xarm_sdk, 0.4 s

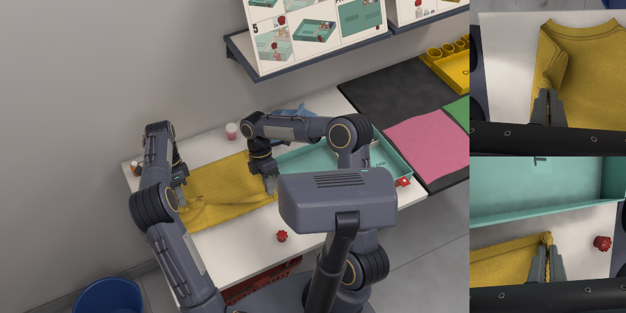R 425 -133 37, -48 0 -88, -88 0 48, 4. L 479 135 80, -48 0 -88, 88 0 -48, 3. Base. Camera -294 292 1274, 57 -24 -79, -42 -91 -2
right.set_servo_cartesian([425.0, -132.6, 37.3, 151.3, -0.1, -90.3])
right.set_gripper_position(34)
left.set_servo_cartesian([478.8, 134.6, 80.2, -151.2, 0.2, 89.8])
left.set_gripper_position(21)
base.move(0.0, 0.0, 0.0)

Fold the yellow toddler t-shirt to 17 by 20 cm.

right.set_servo_cartesian([431.7, -133.3, 30.9, 146.0, -0.2, -90.3])
right.set_gripper_position(44)
left.set_servo_cartesian([502.0, 135.0, 52.0, -146.1, 0.1, 89.8])
left.set_gripper_position(0)
